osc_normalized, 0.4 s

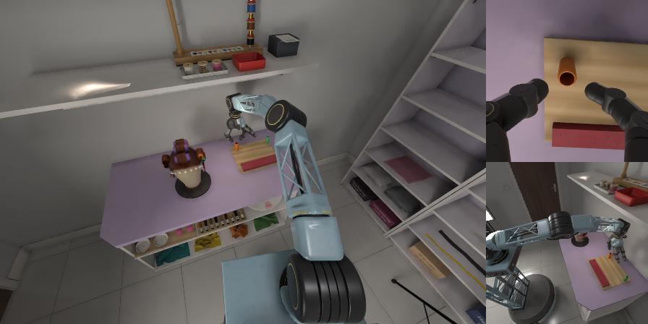R 964 90 119, 1 0 -100, 21 -98 0, 42, tips 0 -34 176, 30 125 157, 0 31 178, -30 125 157. Base. Camera 18 191 939, 66 -10 -74, -15 -99 0

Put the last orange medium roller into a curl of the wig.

[-0.001, -0.006, -0.114, 0.000, 0.000, 0.000, 0.45, 0.000, 0.000, 0.000, 0.000, 0.000, 0.000, 0.000, 0.000, 0.000, 0.000, 0.000, 0.000, 0.000, 0.000, 0.000]
